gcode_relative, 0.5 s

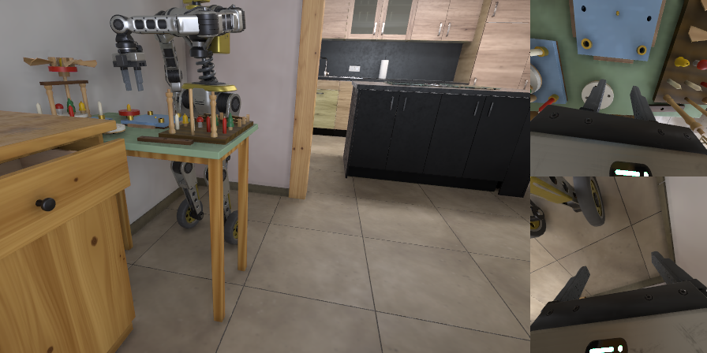R -143 -290 469, -7 5 -100, 6 -100 -5, 110. L 489 59 939, -7 3 -100, -14 99 4, 44. Base. Camera 1265 1021 1032, -83 -42 -36, -47 88 4

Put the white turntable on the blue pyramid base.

T2 G91 G1 X88.4 Y-23.6 Z-74.7 A0.0 B-12.3 C-4.6 S44.3
